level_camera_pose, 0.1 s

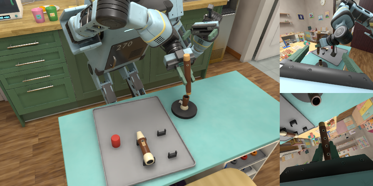R 185 472 639, 32 46 -82, 95 -19 26, 22. L 250 398 856, -56 7 -82, -78 28 56, 110. Camera 669, 0 64 77, 100 0 0
R546618410532546418595481526022 L562599464444507418422528556110

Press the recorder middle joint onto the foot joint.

R548619414537548420592492537001
